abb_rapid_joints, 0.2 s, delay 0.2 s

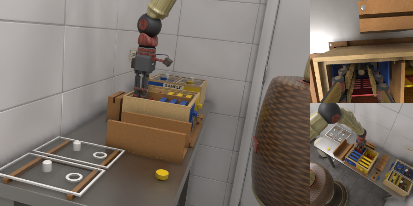R joints 22 31 33 87 0 29 -15, 567 -222 86, 1 -1 -100, -12 -99 0, 28. Torso joints 388. Base. Camera 384 802 349, 13 -96 -24, -98 -15 11
MoveAbsJ [22.5,30.9,33.2,86.6,-0.2,28.6,-15.2], vmax, fine, tool0;
g_MoveTo 28.4;
Set_torso [388.4];
Set_base [0.0,0.0,0.0];

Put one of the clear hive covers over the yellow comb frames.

MoveAbsJ [22.5,25.7,31.4,89.0,-0.2,33.1,-15.2], vmax, fine, tool0;
